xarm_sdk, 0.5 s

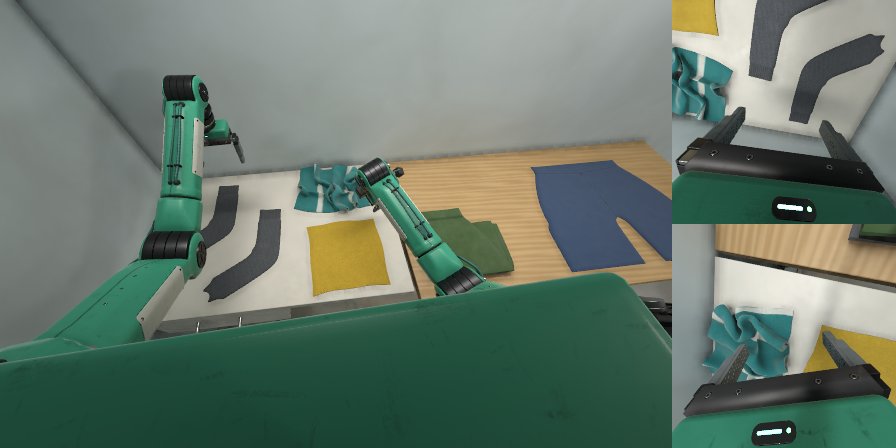R 661 -202 904, 37 -9 -93, -87 -38 -31, 110. L 724 250 1076, 0 0 -100, 0 100 0, 110. Base. Camera 125 -10 1610, 52 -8 -85, -14 -99 0
right.set_servo_cartesian([660.9, -202.0, 904.2, -161.6, -12.7, -70.5])
right.set_gripper_position(850)
left.set_servo_cartesian([724.5, 250.0, 1075.6, 180.0, -0.2, -180.0])
left.set_gripper_position(850)
base.move(0.0, 0.0, 0.0)

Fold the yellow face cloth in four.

right.set_servo_cartesian([622.4, -201.1, 872.4, -178.0, -0.8, -87.8])
left.set_servo_cartesian([724.6, 250.1, 1075.3, 180.0, -0.2, -180.0])
base.move(0.1, 0.0, 0.0)
